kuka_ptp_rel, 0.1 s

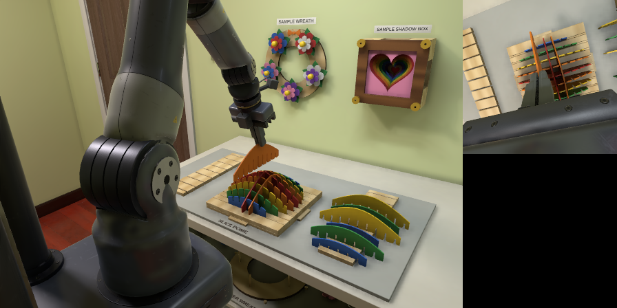R joints -16 31 98 -11 30 25, 531 112 191, 37 0 -93, 0 -100 0, 2. Torso joints 575. Base. Camera -180 -404 518, 69 61 -38, 64 -76 -5

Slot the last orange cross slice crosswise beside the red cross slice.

PTP_REL {A1 -0.01, A2 0.11, A3 0.03, A4 -0.06, A5 -0.14, A6 0.07}
GRIP(0.4)
